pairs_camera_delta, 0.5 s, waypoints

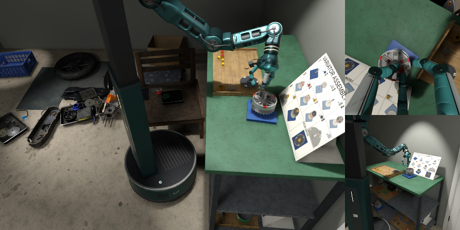R 413 -139 1216, -7 78 62, 17 -60 78, 26, tips 0 -14 153, 30 17 152, -13 8 153. Base. Camera 964, -6 -69 -72

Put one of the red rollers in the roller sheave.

position x=+3 y=+29 z=+30 rotation rx=-0.2 ry=+0.1 rz=-0.3 grip=-15 thumb thumb_x=+0 thumb_y=+7 thumb_z=-3 index index_x=+0 index_y=+0 index_z=+0 middle middle_x=+11 middle_y=-7 middle_z=-6 | base forward=+0 left=+0 turn_left=+0.0
